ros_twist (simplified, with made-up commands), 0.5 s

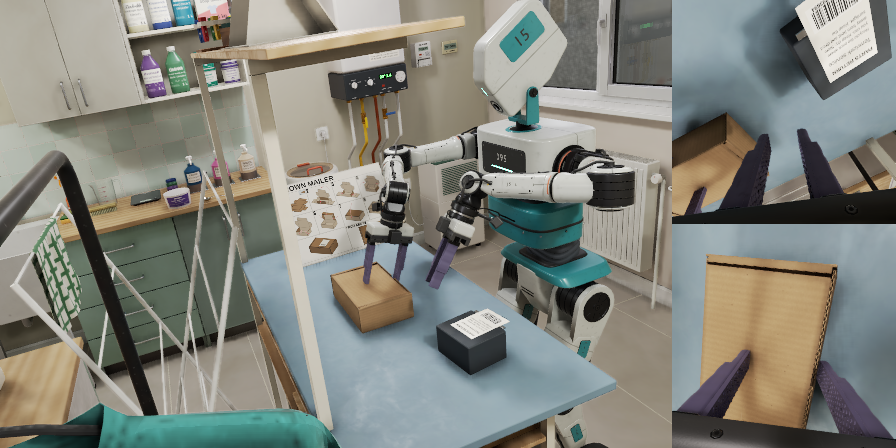R 569 0 76, 30 0 -95, -95 0 -30, 84. L 514 216 149, 53 0 -85, 28 94 18, 34. Base. Camera 1037 1250 773, -26 -90 -36, -93 33 -15

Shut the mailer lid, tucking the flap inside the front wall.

right_twist: {linear: {x: -0.012, y: -0.005, z: 0.049}, angular: {x: 0.03, y: 0.01, z: -0.01}}
right_gripper: {position: 0.083}
left_twist: {linear: {x: 0.001, y: 0.034, z: 0.000}, angular: {x: 0.31, y: -0.10, z: -0.27}}
left_gripper: {position: 0.034}
cmd_vel: {linear: {x: 0.000, y: 0.000}, angular: {z: 0.000}}
